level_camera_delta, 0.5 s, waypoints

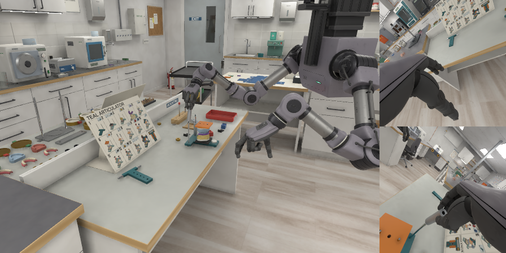R 5 423 1347, -16 95 -26, -39 -30 -87, 13, tips 15 32 124, 22 60 125, 5 61 125, -12 43 56, -28 40 50. L 235 437 823, 0 100 0, 100 0 -9, 96, tips 15 10 124, 26 -103 125, 5 -104 125, -11 -40 66, -27 -37 59. Base. Camera 650, 0 37 93, 100 0 0

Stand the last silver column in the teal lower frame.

R492498483527500488487t501512496i500495498m500491496r500500500l500500500 L500500500t500500500i500500500m500500500r500500500l500500500 B500500500
